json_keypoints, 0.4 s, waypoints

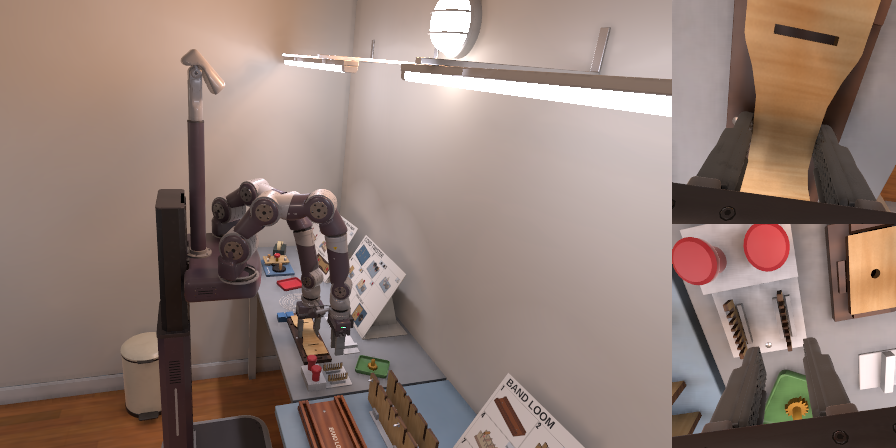R 370 -326 98, 1 0 -100, -1 100 0, 34. L 327 -116 32, -1 1 -100, -100 -1 1, 51. Base. Camera -86 -1591 992, 30 90 -32, 95 -29 7
{"right": {"points": [369.0, -326.2, 218.2, 370.2, -353.1, 98.2, 369.8, -299.2, 98.2]}, "left": {"points": [327.6, -116.8, 152.2, 290.8, -116.1, 32.6, 362.3, -115.8, 31.9]}, "base": [0.0, 0.0, 0.000]}

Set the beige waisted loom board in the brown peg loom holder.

{"right": {"points": [369.1, -326.2, 218.1, 370.4, -353.1, 98.1, 370.0, -299.3, 98.1]}, "left": {"points": [327.4, -117.0, 146.3, 295.8, -116.4, 26.5, 357.0, -116.1, 26.0]}, "base": [0.1, 0.0, 0.000]}
